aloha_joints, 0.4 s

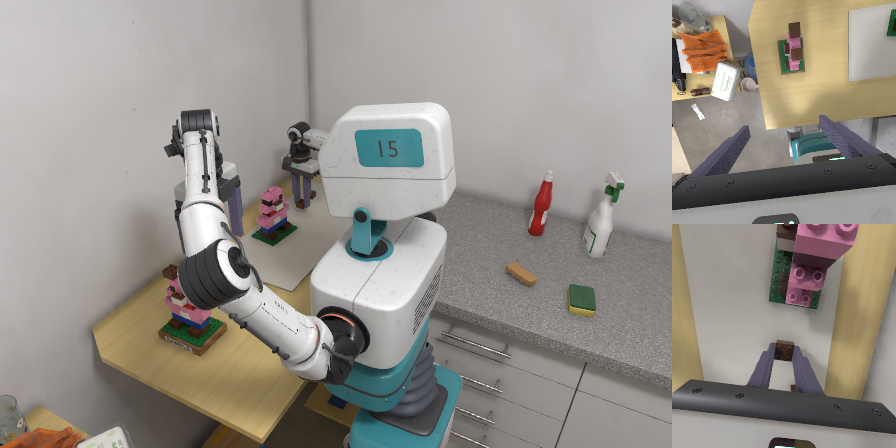R joints 99 52 -97 47 -86 93 -88, 551 -521 58, 0 0 -100, 99 -12 0, 30. L joints 161 30 -118 87 148 -109 51, 331 173 379, 0 0 -100, 0 -100 0, 128. Torso joints 342. Base. Camera -286 838 1004, 39 -74 -55, -89 -46 0
[2.816, 0.531, -2.051, 1.515, 2.579, -1.898, 0.892, 1.00, 1.729, 0.906, -1.701, 0.814, -1.495, 1.631, -1.543, 0.24, 0.342, 0.000, 0.000, 0.000]

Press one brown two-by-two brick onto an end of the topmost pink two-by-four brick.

[2.816, 0.531, -2.051, 1.515, 2.579, -1.898, 0.892, 1.00, 1.909, 0.783, -1.682, 0.692, -1.518, 1.837, -0.902, 0.16, 0.342, 0.000, 0.000, 0.000]
